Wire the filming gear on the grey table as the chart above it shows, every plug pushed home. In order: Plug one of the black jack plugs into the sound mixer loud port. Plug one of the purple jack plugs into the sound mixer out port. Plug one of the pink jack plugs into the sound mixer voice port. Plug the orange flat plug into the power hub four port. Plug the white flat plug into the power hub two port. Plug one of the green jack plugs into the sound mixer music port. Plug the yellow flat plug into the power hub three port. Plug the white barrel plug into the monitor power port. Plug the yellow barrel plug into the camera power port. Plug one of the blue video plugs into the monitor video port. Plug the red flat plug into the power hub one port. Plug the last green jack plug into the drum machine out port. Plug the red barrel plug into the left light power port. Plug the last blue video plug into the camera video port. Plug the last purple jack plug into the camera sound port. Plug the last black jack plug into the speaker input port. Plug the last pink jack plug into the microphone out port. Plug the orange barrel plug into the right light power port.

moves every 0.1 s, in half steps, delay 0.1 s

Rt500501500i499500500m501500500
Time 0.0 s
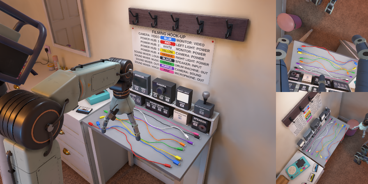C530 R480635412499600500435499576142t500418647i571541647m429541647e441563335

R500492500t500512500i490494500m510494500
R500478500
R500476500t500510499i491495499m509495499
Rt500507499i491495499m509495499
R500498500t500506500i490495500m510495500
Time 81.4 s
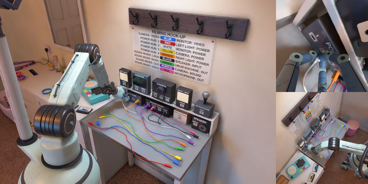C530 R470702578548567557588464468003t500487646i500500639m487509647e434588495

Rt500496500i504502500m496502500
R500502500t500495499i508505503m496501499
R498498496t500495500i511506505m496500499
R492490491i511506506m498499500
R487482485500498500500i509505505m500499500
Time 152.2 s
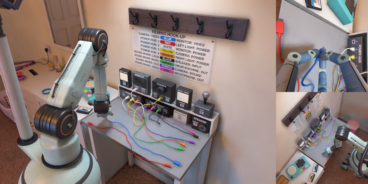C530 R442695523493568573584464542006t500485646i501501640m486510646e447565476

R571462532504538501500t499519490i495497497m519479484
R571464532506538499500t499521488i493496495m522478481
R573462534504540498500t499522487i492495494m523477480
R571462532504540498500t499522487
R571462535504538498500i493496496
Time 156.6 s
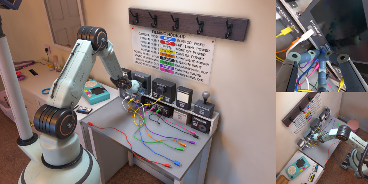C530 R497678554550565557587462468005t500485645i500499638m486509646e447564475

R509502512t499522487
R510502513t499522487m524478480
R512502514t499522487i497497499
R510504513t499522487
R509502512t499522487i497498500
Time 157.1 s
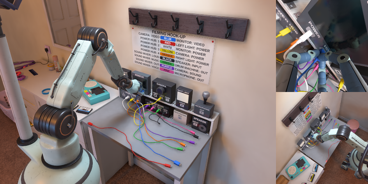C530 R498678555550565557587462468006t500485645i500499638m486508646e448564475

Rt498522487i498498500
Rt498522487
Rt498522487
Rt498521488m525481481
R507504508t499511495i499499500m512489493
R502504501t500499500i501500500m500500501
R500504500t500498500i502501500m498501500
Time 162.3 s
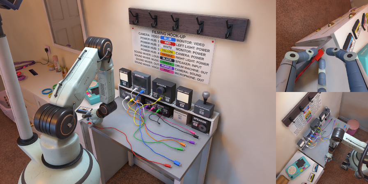C530 R415709515442571540520465592024t500480646i517510646m483510647e451578484

R509500512
hold
R503500502
hold
hold
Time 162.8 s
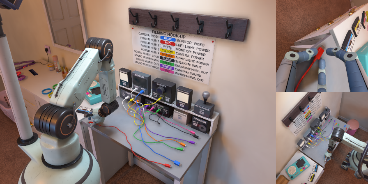C530 R417710518442571540520465591024t500480646i517510646m483510647e451579484

hold
R497502500500488500500
R497502500500476500500
R499502502500472500500
R500502500500474500500
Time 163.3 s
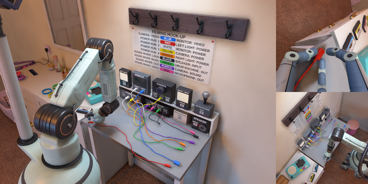C530 R416710518439571536514465592024t500480646i517510646m483510647e452579485

R500502500500484500500
hold
Rt500498501
Rm499500500
Rt500503501i496498501m505497500
R498504499t500504501
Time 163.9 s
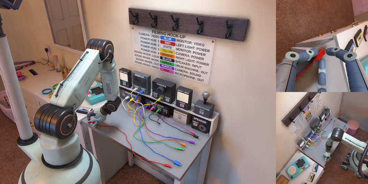C530 R416710518434571527500465594023t500481646i517510646m483510647e452580485

R500506497t500504500i496498500
R498506499t500499500i494497499m501499499
Rt500502499i495497498m506495497
Rt500507497i490494494m511491493
Rt500511495i486492491m517488490
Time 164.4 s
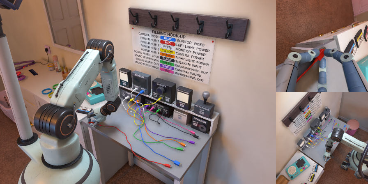C530 R416710517434571527500465594013t500485646i511506646m486510647e452581485

Rt500512495m516488490
Ri494496496m514486490
Rt500511495i496497497
Rm515485490
R500498500i497498499
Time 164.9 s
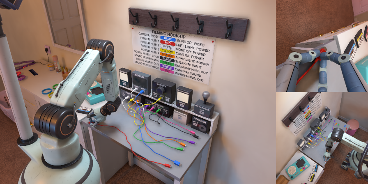C530 R416711517434571527500465594005t500487646i502502641m489510646e452581485

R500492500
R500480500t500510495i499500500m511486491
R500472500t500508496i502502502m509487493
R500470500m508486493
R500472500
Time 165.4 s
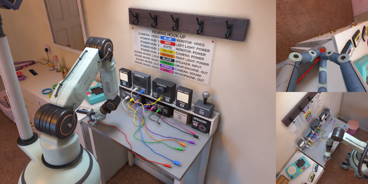C530 R416707517435571527500465594005t500486646i502501641m489509647e451577484

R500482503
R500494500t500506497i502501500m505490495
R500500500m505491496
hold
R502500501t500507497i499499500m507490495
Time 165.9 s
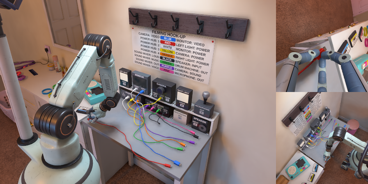C530 R416703518435571527500465594007t500485646i505503643m487508647e450574482

R505498509500508500500t500508496i497498498m510489493
R511496519500518500500i496497498m512494493
R518494526500528500500
R521494532499534502500
R523492533499536502500i499499499
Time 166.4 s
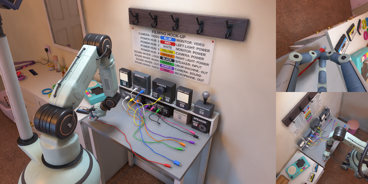C530 R419702522438571535512465593002t500488644i503502641m490508646e451573481

R523492536500536500500
R523494536498536499500
R523494536498536499500
R523494536500536500500
R521496534500536500500
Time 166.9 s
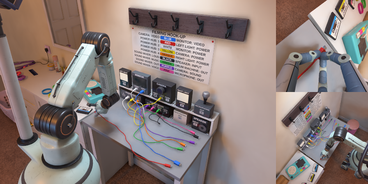C530 R425700531451571551540466585002t500489644i503502641m491509646e449571480

R520496536500536500500
R522496537501536498500t500507497i497498498m511490492
R522496537501536498500t500505498i499499500m509492494
R520496536500536500500t500507497i497498498m511490492
R523496536500536500500t500505497i499499499m509491493
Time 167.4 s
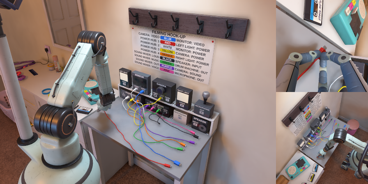C530 R432699542473571565568466565002t500489644i502502641m491509646e444570482

R523496536500536500500t500507497i497498498m511490492
R522496537500536500500t500509495i495497496m513488490
R522498537500538500500t500511495i493495495m516487489
R522498537500536500500t500512493i491494493m518485486
R522496537498536499500t500514492i489493492m519484484
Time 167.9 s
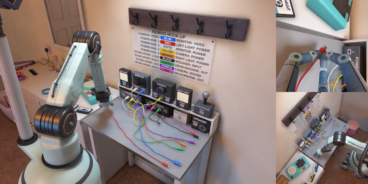C530 R438698551494571570585467541001t500489644i502501640m491510646e437570484

R522496537498536499500t500515491i489493491m520483483
R522496537500536500500t500514492
R522496537500536500500
R522494537500538500500
R522494537500538500500i490494493m514481486
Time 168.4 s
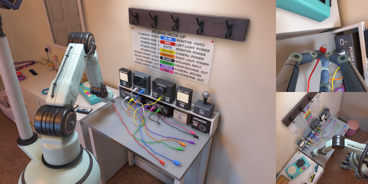C530 R446697563520572567594468507000t500490644i500500639m497512644e431572487

R523496538500536500500t500510495i495497497m509484491
R525498542501536498500t500506498i500499501m503487495
R528504545500534500500t500502500i505502503m498490498
R529516541500524500500t500502500i505503504m497490499
R527524537500512500500t500504499i503503503m499491499
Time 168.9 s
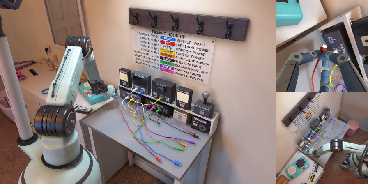C530 R452697573539572558592468478000t500488645i501500640m498512644e426578492

R525522530t500506498i500501501m503491497
R518516522t500506497i498500498m506491495
R510508510t500506498m508491495
R503504502t500505498i499499499m507491495
Ri499500500m507492495
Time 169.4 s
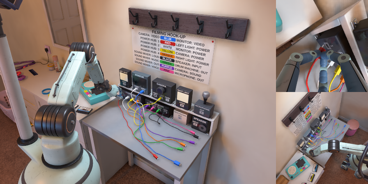C530 R458702581543572554590468471003t500488646i504502642m492509646e428587496

Rt500504498
R498500499i500500501m506492496
R492500491t500503499
R486498482
R479494471501492498500m505493496
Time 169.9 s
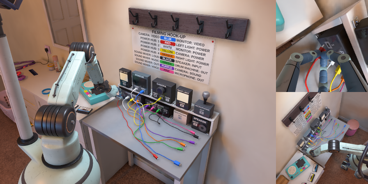C530 R457702580543572554590468471003t500488646i504502643m492509647e428586495

R475492463501480498500i501501500
R478490463502472497500t500503499i501501501m504494497
R483492466502466497500
R485498471502462497500t500502499i501501501
R485502471502462497500t500503499
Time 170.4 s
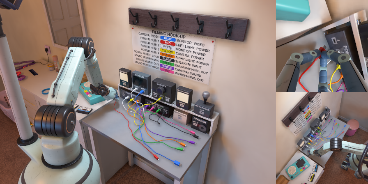C530 R452700571533570563593466488004t500488646i505503644m492509647e429579492

R487506472502462497500m505494496
R485512473504462498500m504495497
R487526475504466498500
R487540477503470500500i499500499m505495496
R493540487501482498500i500501500m504495497
